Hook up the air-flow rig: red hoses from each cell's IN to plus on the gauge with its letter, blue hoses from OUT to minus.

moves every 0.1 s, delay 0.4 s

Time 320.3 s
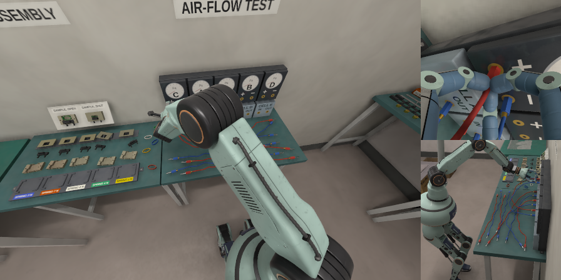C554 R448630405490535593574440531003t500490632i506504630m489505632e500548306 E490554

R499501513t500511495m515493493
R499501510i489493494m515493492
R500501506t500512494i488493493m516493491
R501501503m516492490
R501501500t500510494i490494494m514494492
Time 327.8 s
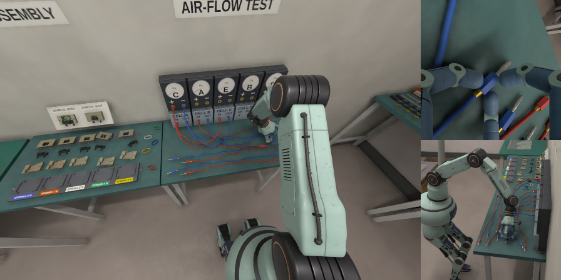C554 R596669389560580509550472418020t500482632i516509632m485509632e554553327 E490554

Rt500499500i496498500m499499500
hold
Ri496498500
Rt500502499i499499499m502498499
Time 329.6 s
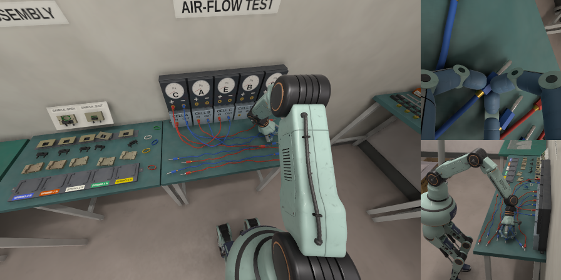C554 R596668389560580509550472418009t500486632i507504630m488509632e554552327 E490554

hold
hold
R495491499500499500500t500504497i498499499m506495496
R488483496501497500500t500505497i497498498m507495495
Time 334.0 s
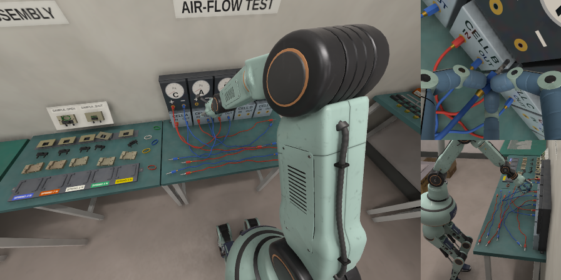C554 R499629401477573564584482551009t500486633i507504631m488508633e535523300 E490554

R500500501
R498500504498501500500
R497500507497501500500
R496500509497501500500
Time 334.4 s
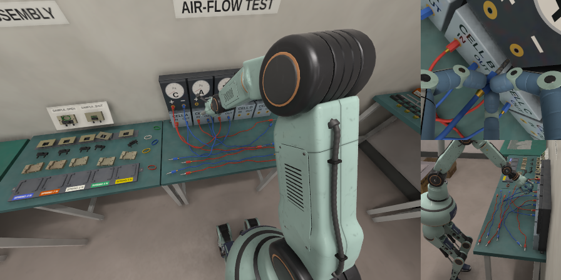C554 R499629403477572565584481551008t500486633i507504630m488508633e535525302 E490554

R497500509497502500500
R498500508
R499500506
R500500505
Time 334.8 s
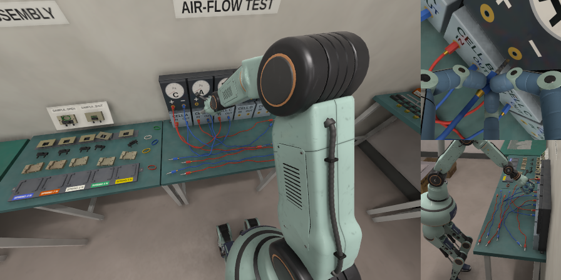C554 R498629405477574563584483551008t500486633i507504630m488508633e534526303 E490554

R499500505501500500500
R499500504505500503500
R499500503510500505500
R500500502513500505500
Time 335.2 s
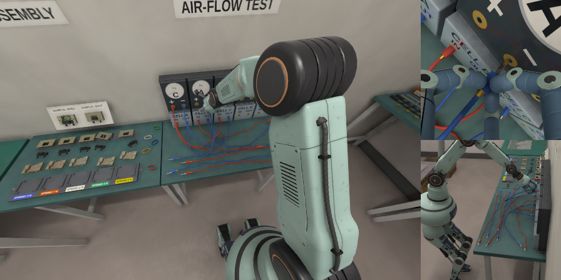C554 R498630408478575562585484550008t500486633i507504630m488508633e533528305 E490554

R500500502514501505500t500506496i499499500
R500500502514502504500
R500499502514502503500t500504497i498499497m506495495
R500500503515502501500t500505497i498499497m507494494
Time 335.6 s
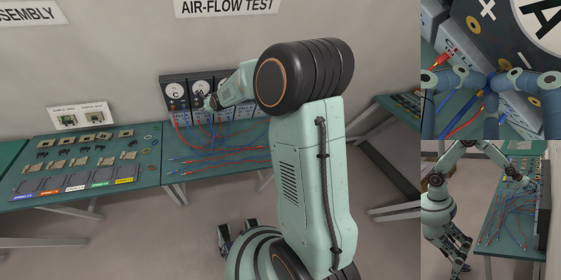C554 R497629410475568569586483548009t500486633i507504631m488508633e533528306 E490554

R500500503514503501500t500506497i497499497m508493494
R499500504509502500500t500507496i497499498m509492493
R499500505504501500500t500508495i497498498m510492492
R499500506m510491492
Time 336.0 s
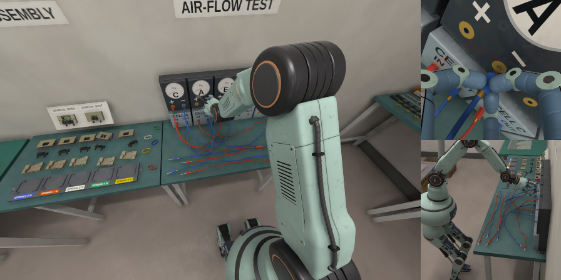C554 R497629411474551582588478542008t500485632i506503630m487508633e533530307 E490554

R499500507
R499500508
R499500508
R499500505
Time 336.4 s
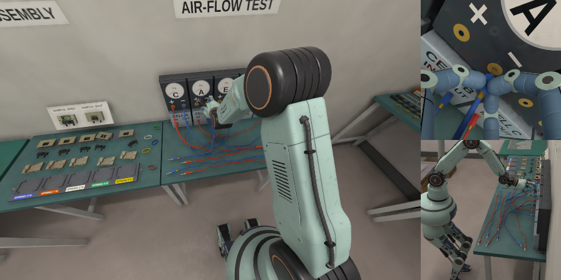C554 R497629412476542588589474537007t500485633i504502628m487508632e531533310 E490554

hold
hold
hold
R500500501
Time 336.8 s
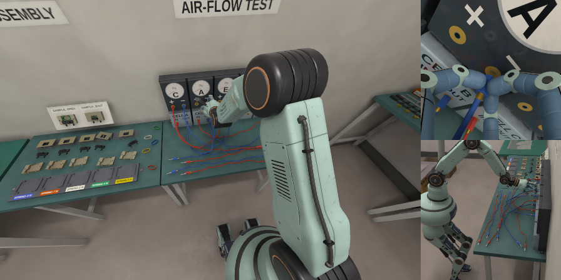C554 R497629414476541588589474537007t500485633i504502628m487508632e531534310 E490554

Ri499499500m511492492
hold
hold
R500500500
hold
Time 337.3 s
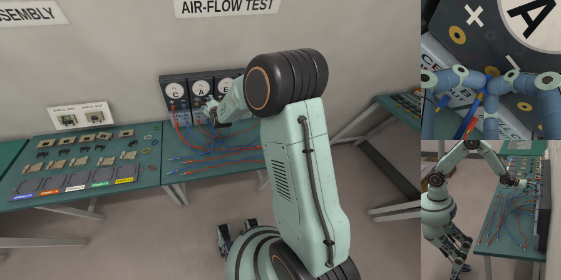C554 R497629413476541588589474537007t500485633i504502628m487508633e531533310 E490554

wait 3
R499500502t500505497i500499500m506496495
R499501503t500501500i500499500m501499500
R499501503502500500500t500498500i502501500m498501500
R500502501503501500500t500496500i504502500m496502500
R501503496504501499500t500494500i509506502m495503500
R501503492504501499500t500494500i509506503m495502500
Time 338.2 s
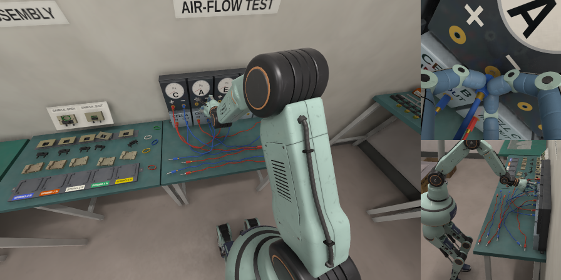C554 R497629413476541588589474537007t500485633i504502628m487508633e531533310 E490554

R501502489504501499500t500498500i508505504m499500500
R501502488503501499500t500501500i505503503
R501501492502501499500i503502502
Ri502501501
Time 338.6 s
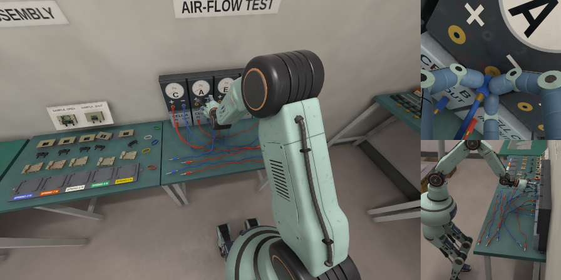C554 R497630413477538589589472535014t500482633i508504628m484510633e530535311 E490554

hold
R500500500t500505500i496498500m504498500
hold
Rt500505500m504497500
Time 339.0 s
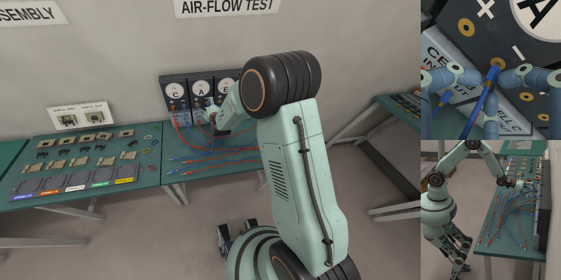C554 R498630409478534591589469533022t500480633i515509632m483510633e529534310 E490554

Rt500504500i496497500m504497500
Rt500504500i496497500m504497500
Rt500504500i496498500m505498500
Rt500505500i496498500m505498500
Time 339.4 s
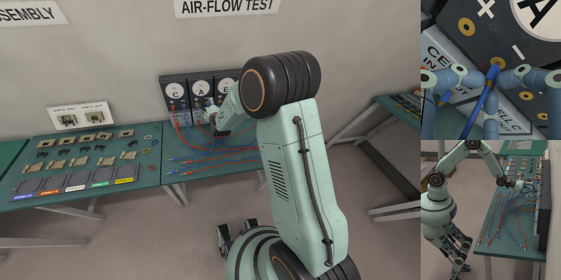C554 R498630409479534591589469533015t500485633i513508632m486508633e529534310 E490554

Rt500505500i496498500m505497500
Rt500500499i496497500m501500499
Ri496497500
Ri498499500
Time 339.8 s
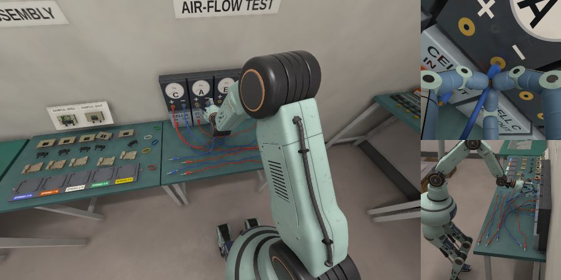C554 R498630409479534591589469533006t500489633i509505632m489506633e529534310 E490554

Rt500506497i496498497m507496496
Ri496498496
Rm507496496
hold
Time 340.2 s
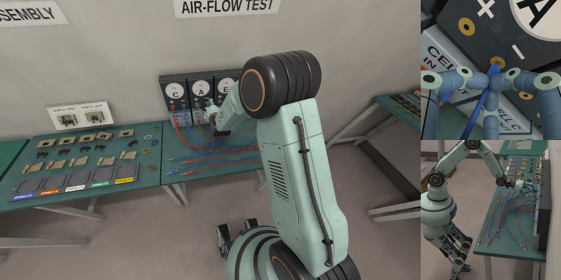C554 R498630409479534591589469532004t500488633i506503633m489506633e529534310 E490554

Rt500506497i495497496m507495495
Rt500506496m508495494
R499500504t500507496i494496495m509494494
R499500507i493496494
R499500510t500508495m510493493
R498500513i492495494m511493492
R497500516t500509494i492495494
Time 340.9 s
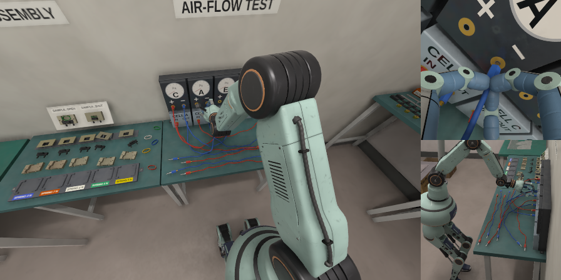C554 R498630409479534591589469533002t500490633i505503632m490506633e529534310 E490554

R497500518t500510494i491495494m513493491
R497500521
R497501518t500511493i490494493m514492490
R498501516
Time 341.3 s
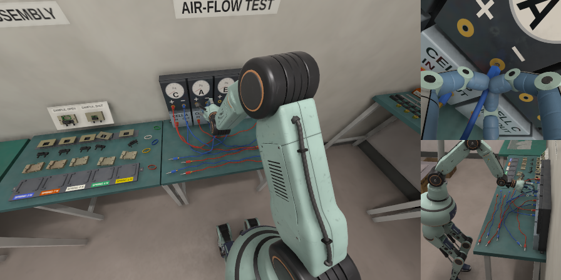C554 R497630411478535591589469533003t500489633i505503630m490506633e529535312 E490554

Rt500512494i489493493m516491490
hold
Rt500513493i488493492m517491489
Rt500514492i487493491m517490488
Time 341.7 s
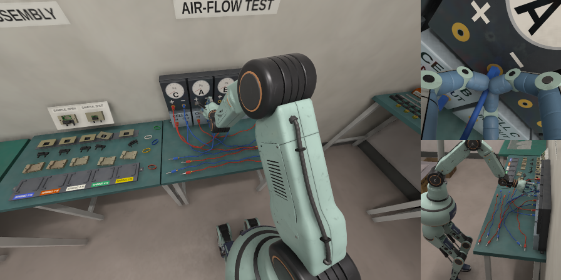C554 R497630414478535591589469533003t500489632i505503629m489506632e528536313 E490554

R498501512m518490487
R499501508t500515492i486492490
R499501505t500513494i488493493m516491490
R500501502t500511495i491495495m513492492
R501502499t500509495i492495495m512493492
R501502497t500508495i494496496m510494493
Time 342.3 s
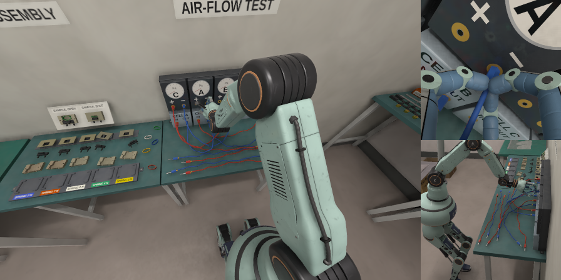C554 R497630413478535591589469533003t500489632i505503629m490506632e529536313 E490554

R501502496t500507495i494497496
R501501496i495497497m508495494
Rt500502497i499499498m504497496
Rt500494499i508504500m497501498
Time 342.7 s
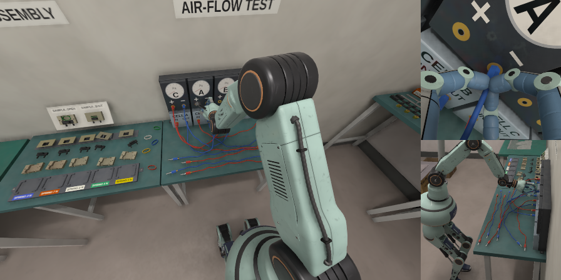C554 R497630411478534592589469533002t500490634i505503631m490506634e529535311 E490554

Rt500489500i513507501m492504499
Rt500489499i513508502m491505499
R500500499m492504500
Rm496502500
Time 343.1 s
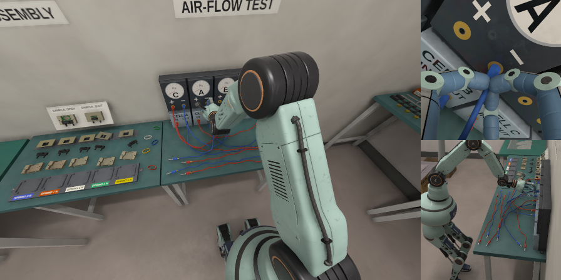C554 R497630411479534592589469532002t500490634i505503631m490506634e529535311 E490554

Ri502501500
hold
hold
Rt500501500
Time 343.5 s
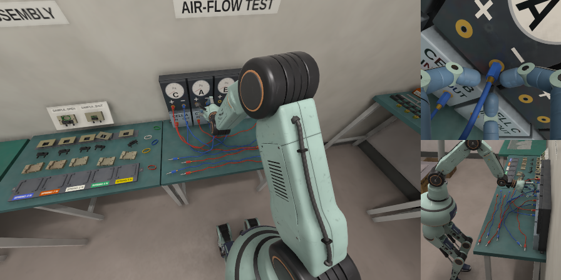C554 R497630410479534591589469533026t500478632i517510633m482511632e529535311 E490554

R500498498
R501495496t500494500i505503500m495503500
R501487494501500500500t500488504i516509509m484509509
R502479492501500501500t500482512i519511514m481511514
R503472486500500502500t500483513
R506470478497500503500
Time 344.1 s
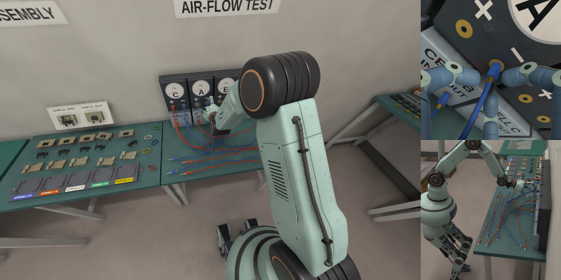C554 R497630410479534591589469533027t500479632i519511633m481511632e529535311 E490554

R514480466492501503500
R522493457487503503500
R526502456484505503500
R527506460483506504500t500499500
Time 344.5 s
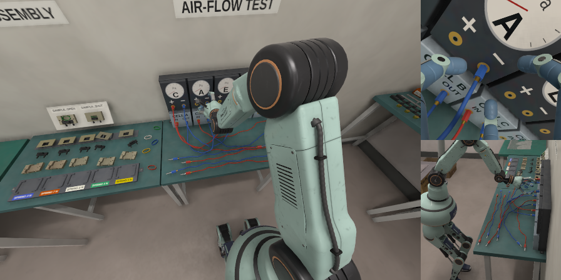C554 R499620405478534592590471532069t500459644i537522646m462522645e531528305 E490554

R531509467483508504500
R535510475484510504500
R536511484486511504500
R536512490486512504500
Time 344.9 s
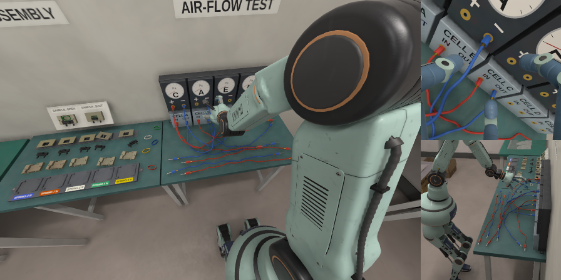C554 R508618387480549585593482532072t500456646i538522646m461522646e537516290 E490554

R535512496487512504500
R536511499488512504500
R536512501489513504500
R536512502489513505500
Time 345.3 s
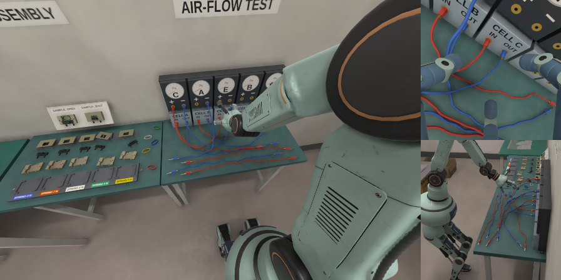C554 R523622377488566574598494521073t500456646i538522646m461522646e543511281 E490554

R537513503489514505500
R537513503489514505500
R538513503489514505500
R539513502490513505500
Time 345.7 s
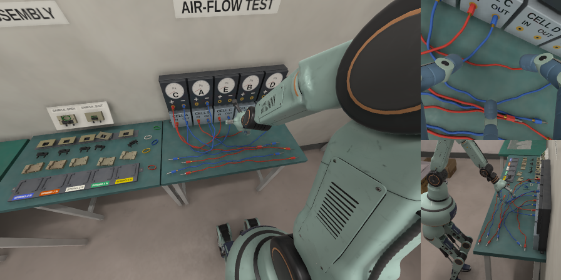C554 R538628376496577563600503503073t500456646i538522646m461522646e546511282 E490554

R540513501490514505500
R541514499490514505500
R539516496491514504500
R537520493490513505500
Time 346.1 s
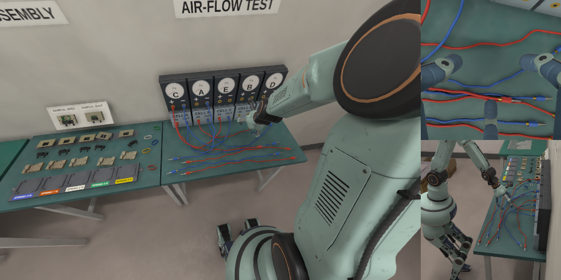C554 R553633377501587550598510482073t500456646i538522646m461522646e550513287 E490554

R526527495490510505500
R514533498490507504500
R505531501492504502500
R501523501495501501500
